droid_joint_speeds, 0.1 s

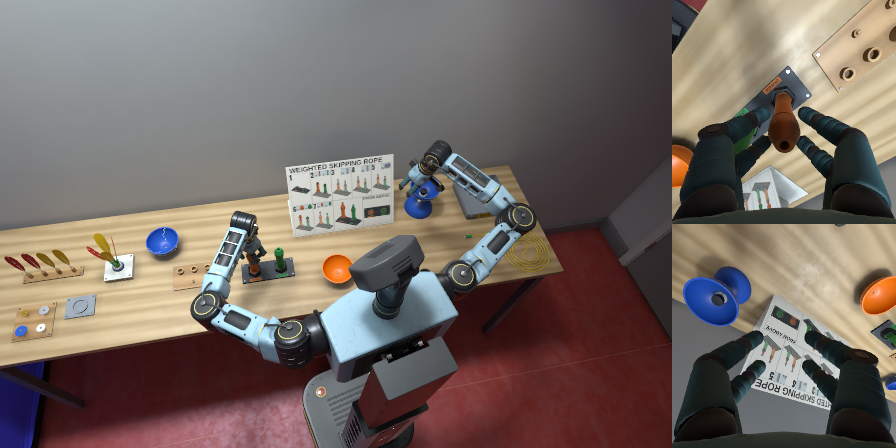R joints 99 75 -86 105 -87 86 97, 492 -345 322, 24 10 -97, -39 92 0, 42, tips 19 -29 131, 19 29 131, -19 29 131, -19 -29 131. L joints 64 44 -70 85 -110 90 74, 532 247 141, 2 1 -100, 81 59 2, 28, tips 19 22 131, 19 -22 131, -19 -22 131, -19 22 131. Torso joints 767. Base. Camera -270 315 1541, 49 -24 -84, -39 -92 4

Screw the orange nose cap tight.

[0.00, 0.00, 0.00, 0.00, 0.00, 0.00, 0.00, 0.63, 0.000, 0.000, 0.000, 0.000, 0.000, 0.000, 0.000, 0.000, 0.000, 0.000, 0.000, 0.000, -0.12, -0.06, 0.19, -0.02, -0.12, 0.10, 2.19, 0.75, 0.000, 0.000, 0.000, 0.000, 0.000, 0.000, 0.000, 0.000, 0.000, 0.000, 0.000, 0.000, 0.000, 0.000, 0.000, 0.00]
